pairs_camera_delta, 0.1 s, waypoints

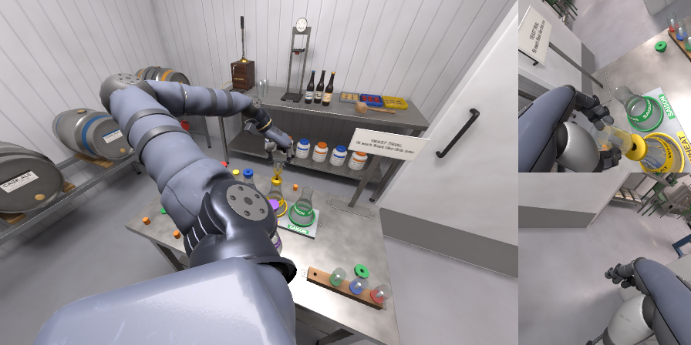R 470 215 135, 0 76 66, 96 -17 20, 96, tips 15 -12 123, 21 106 124, 4 106 125, -13 107 122, -28 104 102. L 73 -40 649, 0 76 65, -98 -12 14, 30, tips 16 -24 124, 24 -68 126, 6 -69 125, -10 -43 56, -22 -41 51. Head 75 41. Camera 694, 0 -76 -66

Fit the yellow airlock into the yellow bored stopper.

R: position x=+0 y=+0 z=+0 rotation rx=+0.0 ry=+0.4 rz=+0.3 | L: position x=+0 y=+8 z=+7 rotation rx=+0.2 ry=+0.0 rz=+0.5 grip=-15 thumb thumb_x=+0 thumb_y=-11 thumb_z=-2 index index_x=+0 index_y=+5 index_z=-1 middle middle_x=+0 middle_y=+6 middle_z=-2 ring ring_x=+0 ring_y=+0 ring_z=+0 little little_x=+0 little_y=+0 little_z=+0 | head pan=-0.1 tilt=+0.0
